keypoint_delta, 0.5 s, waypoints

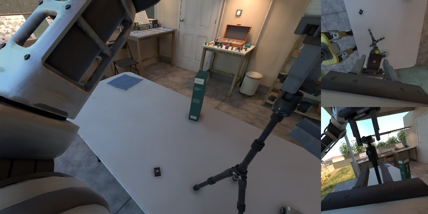R 267 194 181, -56 -18 81, 82 3 57, 32. L 242 110 217, 0 100 0, 89 0 45, 50. Base. Camera 624, 0 61 79, 100 0 0

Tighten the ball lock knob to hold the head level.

R489436476520542525526546514 L500500500499500500500500499 B500500500
